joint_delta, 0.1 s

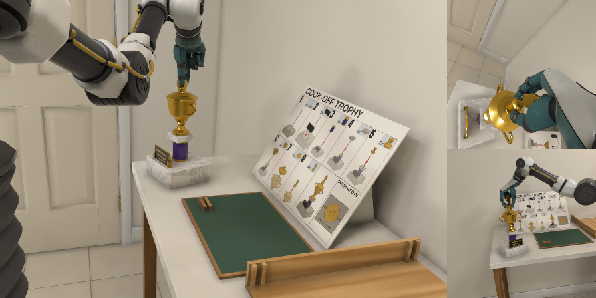R joints 57 12 64 11 -84 -6, 676 -330 277, 0 0 -100, 100 1 0, 20, tips 16 30 125, 23 66 126, 6 64 126, -10 42 62, -21 40 55. Torso joints 426. Base. Camera -458 -440 498, 94 -1 -34, 1 -100 6

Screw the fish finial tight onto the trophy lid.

R499499502500499501484t506519494i494490497m497488496r500500500l500500500 B500500500
